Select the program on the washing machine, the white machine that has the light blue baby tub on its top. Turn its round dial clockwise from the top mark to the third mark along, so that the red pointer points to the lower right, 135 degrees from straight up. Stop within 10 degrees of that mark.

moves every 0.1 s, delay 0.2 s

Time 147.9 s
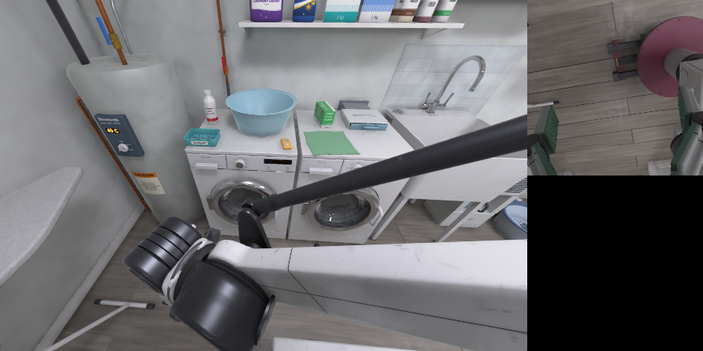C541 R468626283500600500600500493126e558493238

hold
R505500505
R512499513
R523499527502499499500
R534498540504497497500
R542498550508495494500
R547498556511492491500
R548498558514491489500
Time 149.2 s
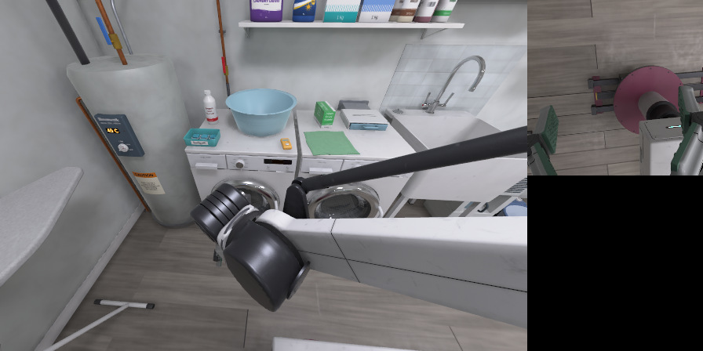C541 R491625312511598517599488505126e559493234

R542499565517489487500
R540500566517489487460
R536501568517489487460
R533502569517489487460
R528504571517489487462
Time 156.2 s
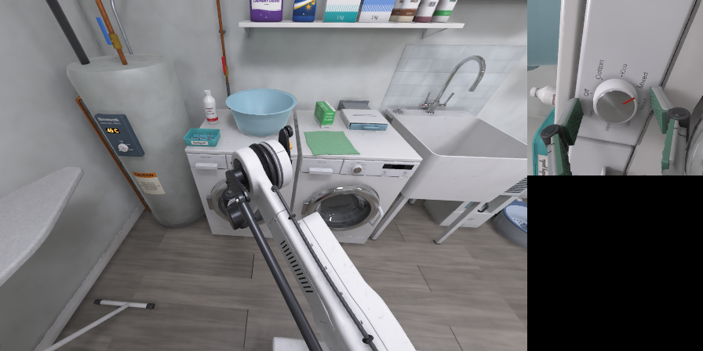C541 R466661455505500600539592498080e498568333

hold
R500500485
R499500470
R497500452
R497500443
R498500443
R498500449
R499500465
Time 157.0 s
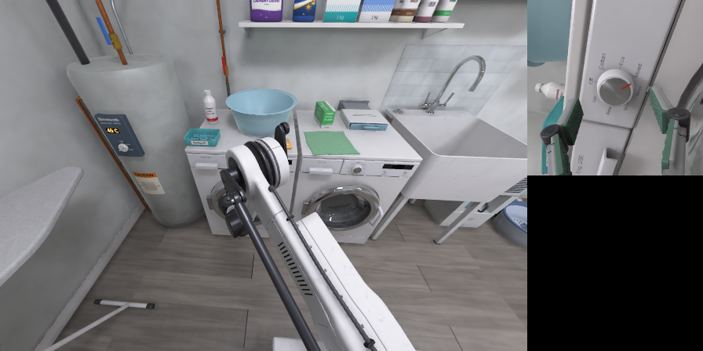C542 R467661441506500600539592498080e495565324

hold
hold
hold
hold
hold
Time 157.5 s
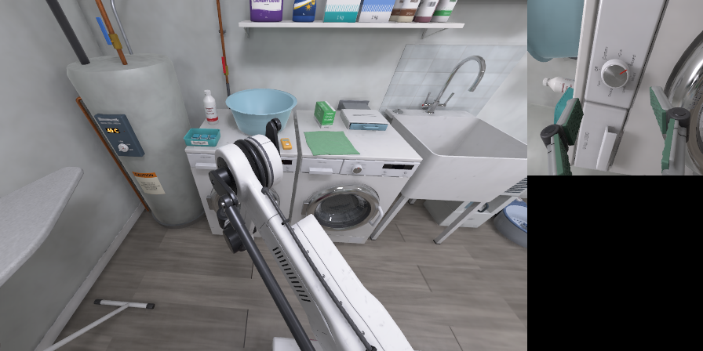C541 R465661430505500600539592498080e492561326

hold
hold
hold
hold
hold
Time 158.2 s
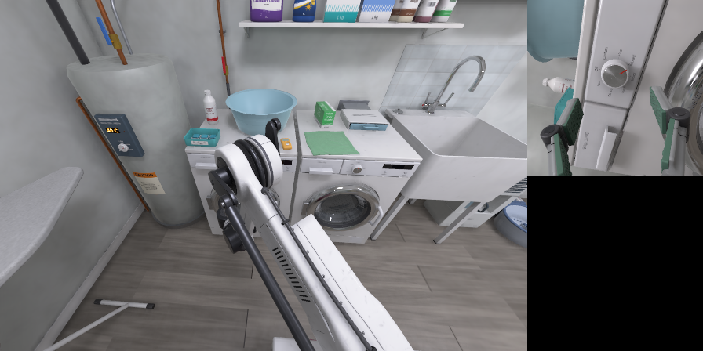C541 R465661430505500600539592498080e492561326

done
